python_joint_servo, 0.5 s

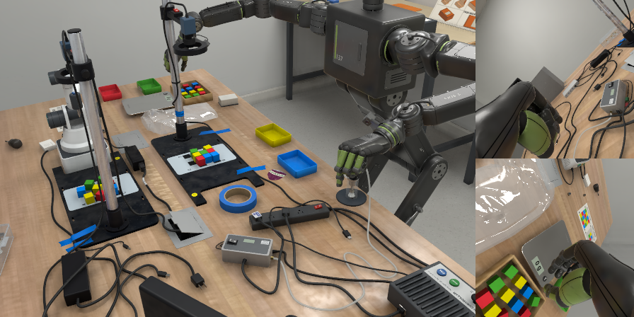R joints 96 80 -104 73 79 -55 -22, 459 -648 143, -18 -45 -88, 95 15 -27, 17, tips 15 31 124, 21 63 126, 4 62 126, -12 64 122, -28 66 109. L joints 61 103 -79 127 4 -29 79, 450 440 206, 53 17 -83, -85 8 -52, 0, tips 21 -44 80, 18 -48 125, 6 -44 74, -10 -40 66, -22 -39 60. Torso joints 431. Base. Camera 1064 1195 846, -36 -78 -51, -89 44 -5
right.servo_j([1.684, 1.404, -1.823, 1.273, 1.372, -0.963, -0.389])
right.gripper.move(0.017)
right.move_thumb(0.015, 0.031, 0.124)
right.move_index(0.021, 0.063, 0.126)
right.move_middle(0.004, 0.062, 0.126)
right.move_ring(-0.012, 0.064, 0.122)
right.move_little(-0.028, 0.066, 0.109)
left.servo_j([1.064, 1.790, -1.386, 2.211, 0.072, -0.513, 1.378])
left.gripper.move(0.000)
left.move_thumb(0.021, -0.044, 0.080)
left.move_index(0.018, -0.048, 0.125)
left.move_middle(0.006, -0.044, 0.074)
left.move_ring(-0.010, -0.040, 0.066)
left.move_little(-0.022, -0.039, 0.060)
torso.move(0.431)
base.move(0.000, 0.000, 0.000)

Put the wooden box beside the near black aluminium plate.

right.servo_j([1.602, 1.290, -1.975, 0.958, 1.652, -0.746, -0.636])
left.servo_j([1.039, 1.794, -1.356, 2.213, 0.082, -0.512, 1.376])
left.move_thumb(0.022, -0.044, 0.081)
left.move_little(-0.022, -0.038, 0.060)
torso.move(0.429)
